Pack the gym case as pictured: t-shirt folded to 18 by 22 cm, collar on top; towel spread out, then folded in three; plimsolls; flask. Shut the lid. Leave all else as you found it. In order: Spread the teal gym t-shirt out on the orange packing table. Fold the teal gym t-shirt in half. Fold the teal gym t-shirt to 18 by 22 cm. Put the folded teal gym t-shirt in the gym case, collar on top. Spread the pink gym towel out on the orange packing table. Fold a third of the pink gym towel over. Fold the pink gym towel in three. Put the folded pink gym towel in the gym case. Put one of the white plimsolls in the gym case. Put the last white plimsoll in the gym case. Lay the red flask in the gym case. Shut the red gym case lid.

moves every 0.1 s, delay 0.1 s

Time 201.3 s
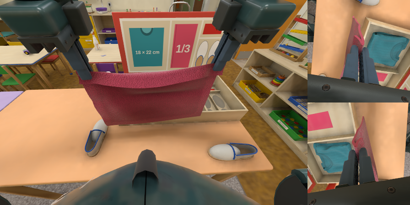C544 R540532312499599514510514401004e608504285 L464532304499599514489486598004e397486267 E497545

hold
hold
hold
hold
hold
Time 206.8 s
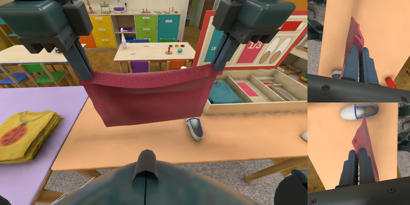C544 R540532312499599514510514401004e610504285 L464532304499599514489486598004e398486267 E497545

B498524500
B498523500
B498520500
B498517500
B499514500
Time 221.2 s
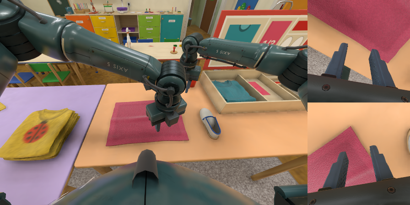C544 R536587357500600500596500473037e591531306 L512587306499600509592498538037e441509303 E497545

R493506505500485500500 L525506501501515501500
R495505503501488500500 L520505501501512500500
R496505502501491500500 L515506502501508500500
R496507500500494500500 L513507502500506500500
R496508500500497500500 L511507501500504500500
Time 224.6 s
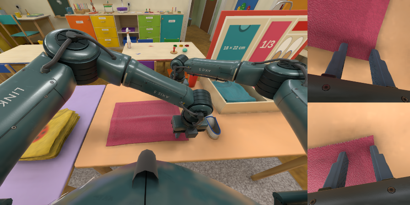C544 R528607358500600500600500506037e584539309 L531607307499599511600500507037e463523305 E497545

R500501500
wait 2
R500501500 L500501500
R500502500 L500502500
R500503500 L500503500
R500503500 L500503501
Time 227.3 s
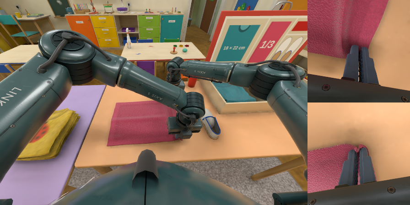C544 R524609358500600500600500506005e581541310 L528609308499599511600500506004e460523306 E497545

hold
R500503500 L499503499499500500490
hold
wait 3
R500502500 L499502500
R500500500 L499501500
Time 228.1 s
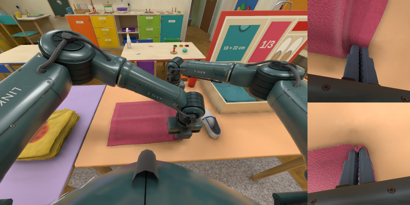C544 R524609358500600500600500506004e581541310 L527609308499599511600500506003e460523306 E497545

R499499500500500499500 L499499499500500499500
R499497500 L499496499
R498494500501500498500 L498494499500501498500
R498491500 L498492500
R497490500501500498500 L497491500500500497500
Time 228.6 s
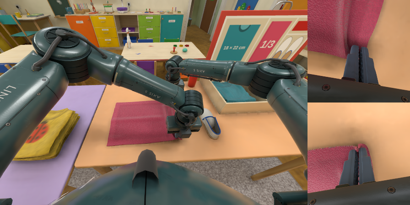C544 R524607358502600501600498506004e580540310 L527607307501599511600498506003e458522306 E497545

R496489500501500497500 L497490499500500497500
R493488499501500496500 L494488499500500496500
R490487499500500496500 L490487499500500496500
R487487500500500496500 L486487499500500495500
R483488499501500495500 L483488499499500495500
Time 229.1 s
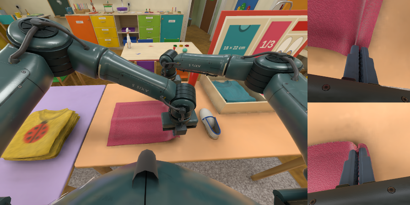C544 R520600358508600502599492507004e576536311 L523601307508599511599491506003e451519306 E497545

R479489499502501494500 L479489499500500495500
R476491499502500494500 L476491499500500495500
R475494499501500494500 L474494498500500494500
R473498498501500494500 L473498498500500494500
R474502498502500494500 L474502499500500494500
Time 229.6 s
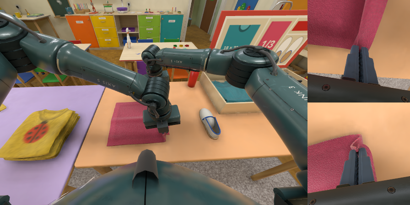C544 R508596357519598504598481506003e562533313 L511596307518598512598481506003e433516305 E497545

R475504498502499494500 L475504498500500494500
R478507499501499495500 L478507498500500494500
R482509499501500495500 L481510498500500495500
R486511499501500495500 L485511499500500496500e479507493
R488511499501500495500 L488511499500500496500e482505493
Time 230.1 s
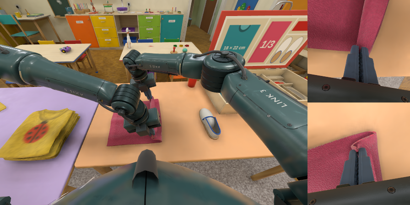C544 R496599356529596506595471506003e544535312 L499599306528595512595471506003e414519301 E497545

R492511500501500496500 L492510500500500496500e486508495
R495509500501499497500 L495509500500500496500
R497507500501499498500 L497508499500500497500
R498507500501500498500 L498506500501500498500
R498506500 L499505500
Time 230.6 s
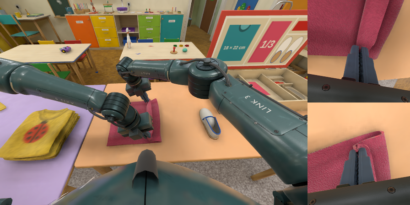C544 R492604356535594507593465506003e535538310 L495604306534593512593465506003e407523298 E497545

R499505500500500498500 L500504500500500499500
R500504500 L500504500500500498500
R500504501
hold
L500501500
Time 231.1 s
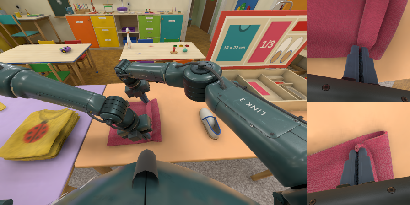C544 R492605356536593507593463506003e532540309 L495606306536592513593463506003e406526298 E497545

hold
hold
R500501500500500502510 L499500500500500503510
R499501500500500505515 L497499500499500505514
R498499501500500506500 L497498500499501506500
R497497500500500506508 L498498501500501506509
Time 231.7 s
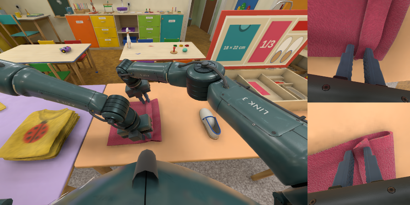C544 R491606356532594507594467506018e534540310 L494606305532594512594467506017e407524298 E497545

R498497500500500506500 L499498500500500506500
R499497500500500506505 L499497500499500507505
R499497500499500508500 L499496500499500508500
R501497500499500510505 L501496500500500510505
R504496500499500511500 L503496500500500511500
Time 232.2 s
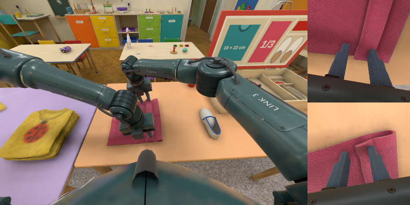C544 R491604356520598507598480506035e541538312 L493604306519598511598480506035e413520301 E497545

R506494500499500511504 L506495500499500511504
R508494501499500511500 L508494500499500510500
R508494501500500510500 L508493501499500510500
R506496500500500506500 L505495501500500507500
hold
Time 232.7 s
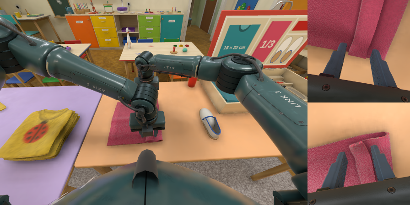C544 R494601356501600506600499506040e557538314 L497601306500600510600500506040e427515304 E497545

L500501500
hold
hold
hold
R498502500499500501507 L499502500500500501507
R497504500499500503514 L498503500500500502514
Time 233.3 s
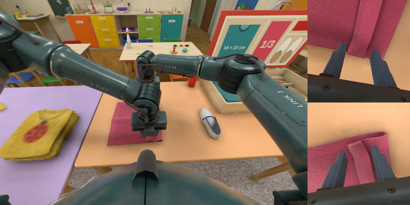C544 R494601356500600506600499506040e558538314 L497601306499599510600500506040e430515304 E497545

R497504500500500504500 L497504500500500503500
R497503500500500503507 L497504500500499503506
R496504500499500503500 L498505499500499503500
R496505499499500503500 L498505500500500502500
R498506499500500502500 L498505500e504499500
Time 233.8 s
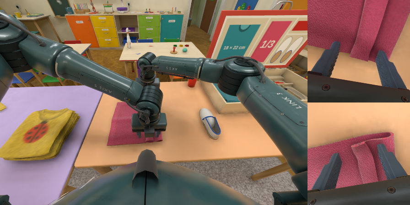C544 R493603356495600505600505506060e559540314 L496603306494599510600505506060e432516305 E497545

R499506500 L498505500500500501500
R498505500 L499505500
R498504500 L498505500
R497502500 L497502500
R495501500 L495500499
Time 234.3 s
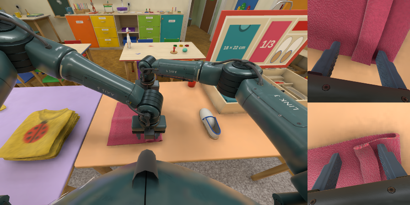C544 R491606356493600504600507506060e559541313 L495606306492599510600507506060e433516305 E497545

R493500499 L494499499
R493499499 L493499500
R492497500 L492498500
R491496500 L491497499
R491496499 L490497499
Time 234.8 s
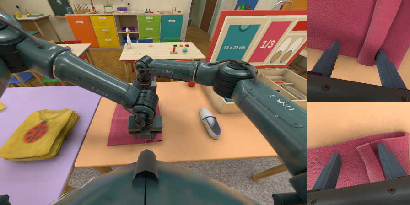C544 R488605356493600504600507506060e555542313 L492605305493599510600507506060e430515304 E497545

R490497499 L490497500
R490497499 L490497499
R490498499 L489498499
R489499500 L489499499
R489499500 L489499500
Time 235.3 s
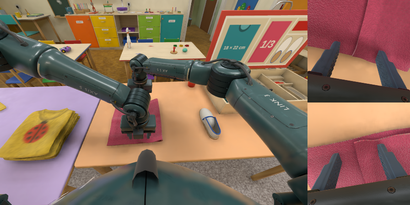C544 R483604355493600505600507506060e550541313 L486604305493599510600507506060e424514303 E497545

R489500499 L490500500
R489501499 L489501499
R489502499 L489502499
R490503500 L490502500
R490503499 L490503499
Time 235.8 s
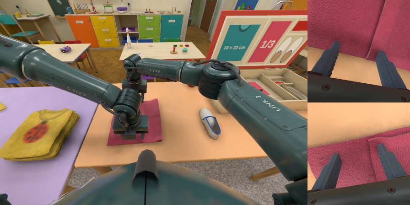C544 R477604355493600504600507506060e544541312 L480604305493599510600507506060e418514301 E497545

R490503499 L490504499
R491503499 L491503499
R493503500 L492502499
R494499500 L494498500
R495494500 L496494500
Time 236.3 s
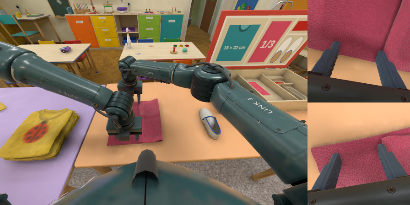C544 R472605355493600504600507506060e538543311 L475606304492599510600507506060e414515299 E497545

R497488500 L497489500
R498483500 L497484500
R498479500 L498479500e495486492
R498477500 L499478500e496484491
R499485500 L500485500
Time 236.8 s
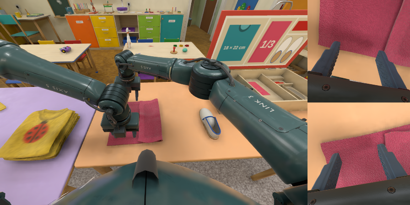C544 R470598355493600505600507506060e537539311 L473599304493599510600507506060e410510296 E497545

R500494500
hold
L500500500
R500501500500500500497 L499500500500500500497
R496502500501500500500 L496501500500500499500
